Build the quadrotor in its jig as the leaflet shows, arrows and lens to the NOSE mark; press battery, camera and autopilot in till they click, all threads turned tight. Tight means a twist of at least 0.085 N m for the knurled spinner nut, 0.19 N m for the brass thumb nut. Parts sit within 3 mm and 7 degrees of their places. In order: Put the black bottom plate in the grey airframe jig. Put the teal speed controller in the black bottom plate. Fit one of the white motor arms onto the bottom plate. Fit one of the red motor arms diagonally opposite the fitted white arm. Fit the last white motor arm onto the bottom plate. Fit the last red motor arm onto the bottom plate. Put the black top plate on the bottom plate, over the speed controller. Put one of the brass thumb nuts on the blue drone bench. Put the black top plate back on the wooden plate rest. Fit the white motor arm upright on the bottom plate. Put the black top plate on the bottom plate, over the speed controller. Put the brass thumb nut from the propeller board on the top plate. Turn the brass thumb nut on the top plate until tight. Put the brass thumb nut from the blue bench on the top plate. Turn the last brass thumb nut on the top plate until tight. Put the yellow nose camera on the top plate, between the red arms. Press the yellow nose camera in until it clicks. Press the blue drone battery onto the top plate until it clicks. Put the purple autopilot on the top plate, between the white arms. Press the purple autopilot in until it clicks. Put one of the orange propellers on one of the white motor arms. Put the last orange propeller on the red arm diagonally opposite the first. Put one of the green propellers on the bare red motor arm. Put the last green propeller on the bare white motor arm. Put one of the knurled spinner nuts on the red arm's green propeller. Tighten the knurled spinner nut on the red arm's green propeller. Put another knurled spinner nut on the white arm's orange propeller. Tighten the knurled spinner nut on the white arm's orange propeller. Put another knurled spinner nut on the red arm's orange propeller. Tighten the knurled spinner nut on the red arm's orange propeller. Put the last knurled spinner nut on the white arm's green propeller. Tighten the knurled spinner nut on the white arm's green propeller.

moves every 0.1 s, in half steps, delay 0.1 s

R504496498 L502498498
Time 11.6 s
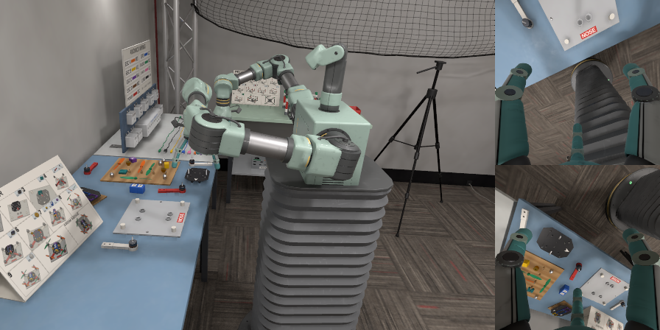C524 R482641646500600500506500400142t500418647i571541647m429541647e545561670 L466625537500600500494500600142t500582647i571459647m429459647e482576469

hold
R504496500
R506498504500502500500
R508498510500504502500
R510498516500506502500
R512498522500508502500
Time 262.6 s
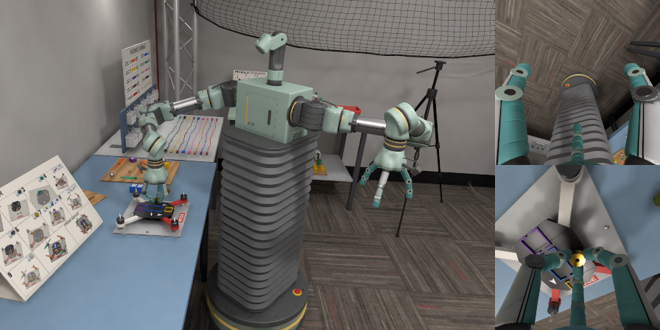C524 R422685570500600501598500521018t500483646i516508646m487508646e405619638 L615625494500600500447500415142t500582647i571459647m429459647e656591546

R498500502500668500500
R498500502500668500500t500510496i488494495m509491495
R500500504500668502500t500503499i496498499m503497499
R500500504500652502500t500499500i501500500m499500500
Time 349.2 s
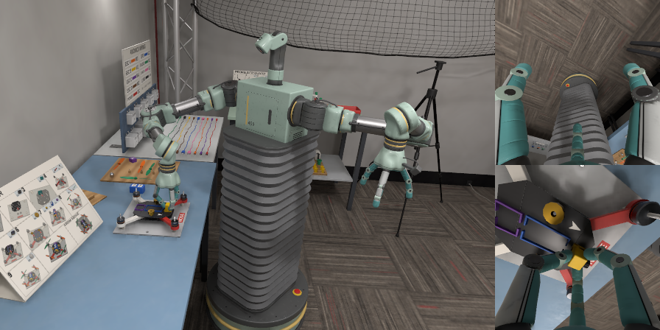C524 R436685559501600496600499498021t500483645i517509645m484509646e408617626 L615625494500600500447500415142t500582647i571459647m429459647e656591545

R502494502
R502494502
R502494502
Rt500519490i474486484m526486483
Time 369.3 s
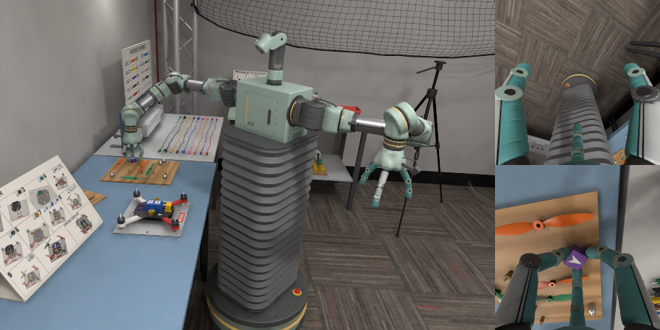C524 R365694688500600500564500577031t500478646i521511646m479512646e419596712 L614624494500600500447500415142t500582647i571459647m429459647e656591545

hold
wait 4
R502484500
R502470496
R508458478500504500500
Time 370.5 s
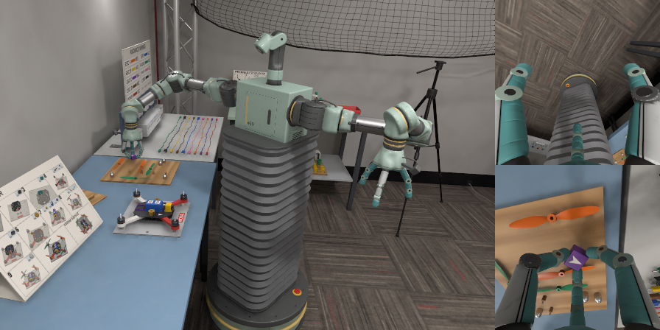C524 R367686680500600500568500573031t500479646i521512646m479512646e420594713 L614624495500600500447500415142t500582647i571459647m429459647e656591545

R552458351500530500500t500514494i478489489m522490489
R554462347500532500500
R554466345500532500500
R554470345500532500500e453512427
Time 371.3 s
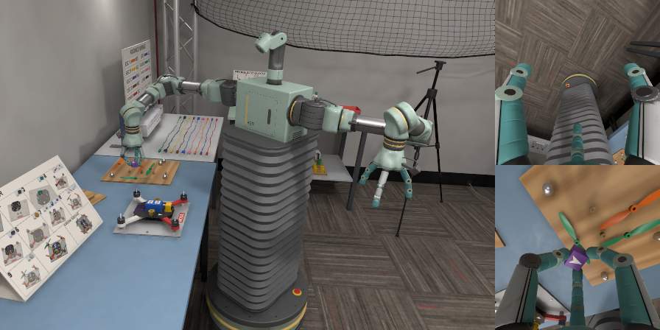C524 R383676633500600500588500547031t500479646i521512646m479512646e408597693 L614625494500600500447500415142t500582647i571459647m429459647e656591545

R554480345498532500500
R556484343500532500500
R554486343500532500500i478490489
R554490343500532500500
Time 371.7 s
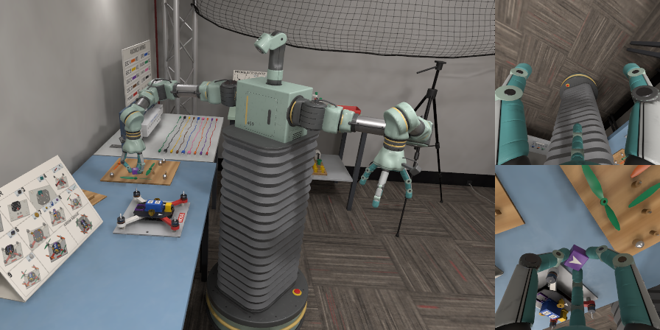C524 R391674609500600500595500532031t500479646i521512646m479512646e402600674 L614625494500600500447500415142t500582647i571459647m429459647e656591546

R554494343500532500500
R556498343498532500500
R556504345498532500500
R552514353498530500500
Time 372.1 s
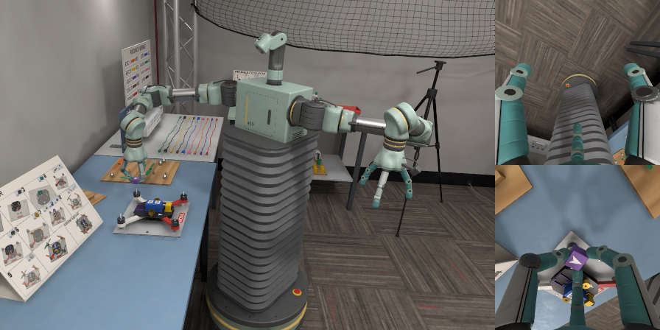C524 R398673587500600500598500517031t500479646i521512646m479512646e400602656 L614625494500600500447500415142t500582647i571459647m429459647e656591546

R548526365500528500500
R537540398500520500500
R525546432500514500500
R512538466
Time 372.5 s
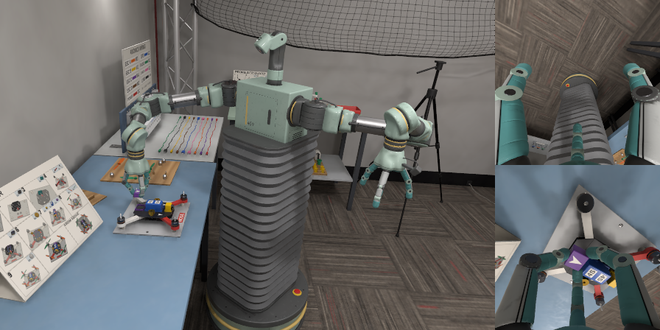C524 R407678563500600500600500501031t500479646i521512646m479512646e404608632 L615625494500600500447500415142t500582647i571459647m429459647e656591546

R504524488
hold
R500502502498500502500i477491488m523490488
hold
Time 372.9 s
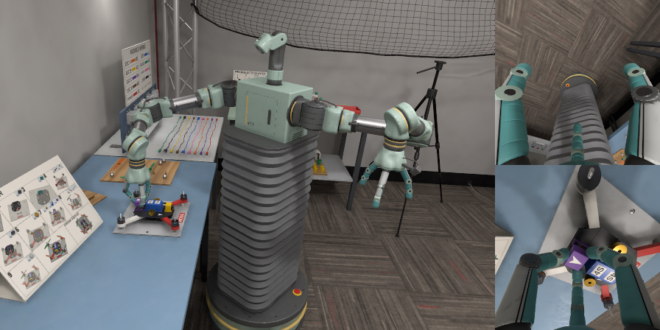C524 R407682560500600500600500499031t500479646i521512646m479512646e405610630 L615625494500600500447500415142t500582647i571459647m429459647e656591546

hold
hold
hold
hold
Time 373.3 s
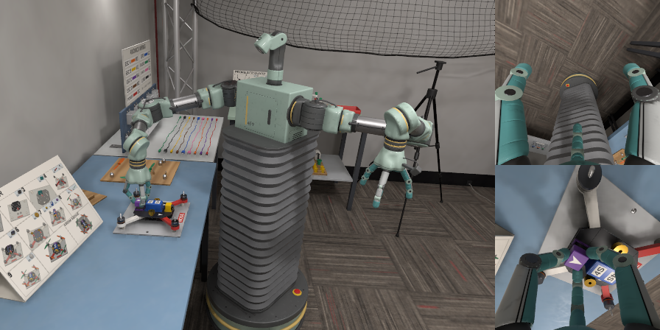C524 R408682560499600500600501499031t500479646i521512646m479512646e405611630 L615625494500600500447500415142t500582647i571459647m429459647e656591546

hold
hold
R500498504
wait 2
R500500504498500496500t500519490i470486482m531486482
R502502504494496492500t500521489i469485480m532485480
R504504504490496490500i468485480
R504504504490494490500m533485480
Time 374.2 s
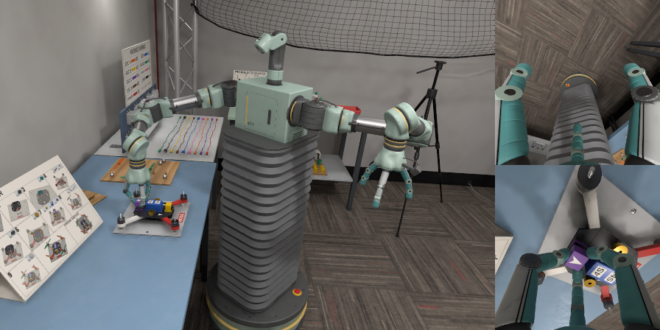C524 R408682560501600499600499499030t500480645i521512646m479512646e405611631 L615625494500600500447500415142t500582647i571459647m429459647e656591546

R502504502
R502506502496498496500
R500506504
R498506508
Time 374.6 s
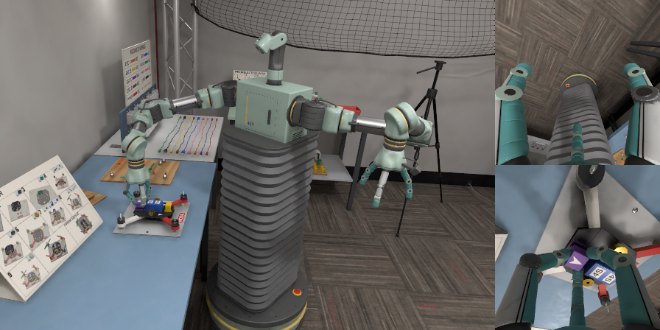C524 R408683560505600495600495502030t500480645i521512646m479513646e405613633 L615625494500600500447500415142t500582647i571459647m429459647e656591546

R494502510
R492500512
hold
R496500508502500504500
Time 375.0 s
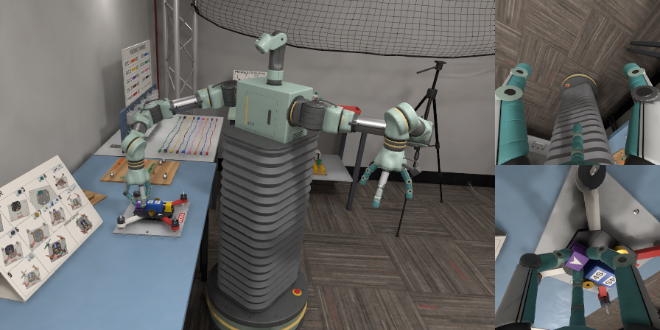C524 R408684561506600495600494502030t500480645i520512646m479513646e405613634 L615625494500600500447500415142t500582647i571459647m429459647e656591546

R502502502506500506500
R506504496508500510500
R508506494508500510500
R506504496506500508500t500519491i467485479m533485479
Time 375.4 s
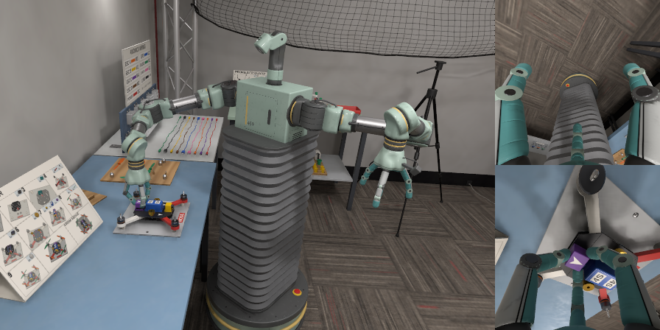C524 R407684561503600497600497502030t500480645i520512646m479513646e405613633 L615625494500600500447500415142t500582647i571459647m429459647e656591546

Ri468486480
hold
hold
R502496502
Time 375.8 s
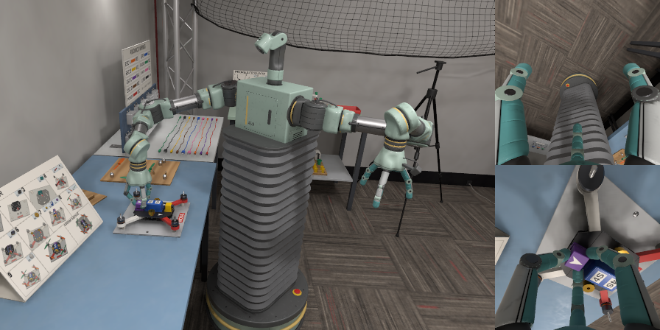C524 R408685561500600500600500501030t500480645i521512646m479513646e405612630 L615625494500600500447500415142t500582647i571459647m429459647e656591546

R502490502
R502488502
R500486502i467486479
hold
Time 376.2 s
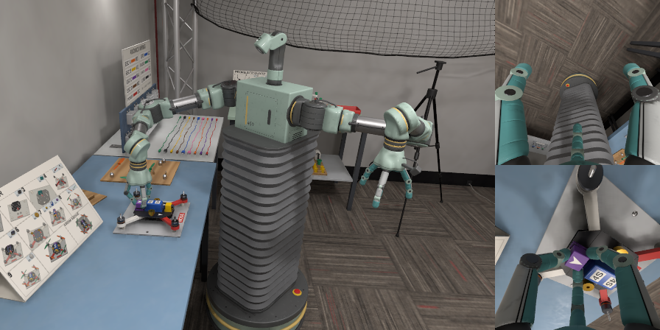C524 R408684561500600500600500502030t500480645i520512646m479513646e405611630 L615625494500600500447500415142t500582647i571459647m429459647e656591546

hold
hold
hold
R500498502500500498500
R498498502504502486500
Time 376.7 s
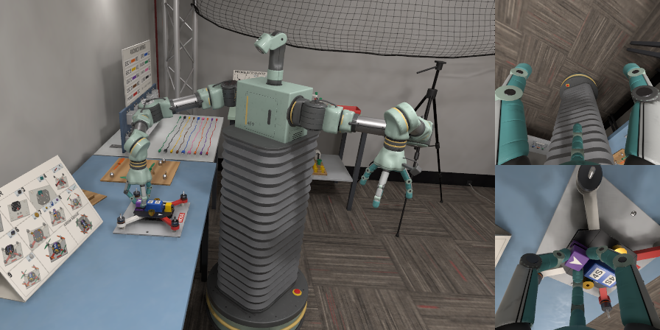C524 R408683561500600499600500502030t500480645i520512646m479513646e405611631 L615625494500600500447500415142t500582647i571459647m429459647e656591546

R498498502508502476500
R498500502508502476500
R498504502
R496504498
